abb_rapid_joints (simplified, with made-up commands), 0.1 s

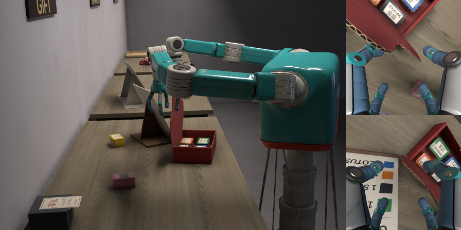R joints 90 37 -63 62 95 -102 -56, 561 -163 238, -8 6 -99, -18 98 8, 81, tips 0 -48 123, 47 0 123, 0 47 123, -47 0 123. L joints 89 41 -65 80 -81 97 -111, 507 130 233, -6 -8 -100, -98 -18 7, 82, tips 0 48 123, 48 0 123, 0 -48 123, -48 0 123. Torso joints 451. Base. Camera -160 1715 665, 36 -90 -26, -93 -36 -3
T_ROB_R: MoveAbsJ [90.0,36.7,-63.3,61.5,94.9,-101.5,-56.3], v10, fine, tool0;
T_ROB_R: g_MoveTo 81.1;
T_ROB_R: Set_thumb [0.0,-47.6,123.1];
T_ROB_R: Set_index [47.2,0.0,123.3];
T_ROB_R: Set_middle [0.0,46.8,123.2];
T_ROB_R: Set_ring [-46.9,0.0,123.2];
T_ROB_L: MoveAbsJ [89.1,41.0,-64.6,80.4,-81.4,97.4,-110.7], v10, fine, tool0;
T_ROB_L: g_MoveTo 82.1;
T_ROB_L: Set_thumb [0.0,47.7,122.9];
T_ROB_L: Set_index [47.5,0.0,123.3];
T_ROB_L: Set_middle [0.0,-47.8,123.3];
T_ROB_L: Set_ring [-47.8,0.0,122.9];
Set_torso [450.9];
Set_base [0.0,0.0,0.0];

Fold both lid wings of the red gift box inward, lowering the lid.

T_ROB_R: MoveAbsJ [90.5,35.6,-63.4,59.8,94.8,-101.6,-57.3], v80, fine, tool0;
T_ROB_R: g_MoveTo 81.2;
T_ROB_R: Set_thumb [0.0,-48.1,123.1];
T_ROB_R: Set_index [46.8,0.0,123.5];
T_ROB_R: Set_middle [0.0,47.2,123.2];
T_ROB_R: Set_ring [-47.3,0.0,123.2];
T_ROB_L: MoveAbsJ [88.8,41.7,-64.5,81.0,-81.3,97.4,-110.2], v30, fine, tool0;
T_ROB_L: g_MoveTo 82.2;
T_ROB_L: Set_thumb [0.0,48.0,122.9];
T_ROB_L: Set_index [47.6,0.0,123.2];
T_ROB_L: Set_middle [0.0,-48.2,123.3];
T_ROB_L: Set_ring [-47.5,0.0,122.9];
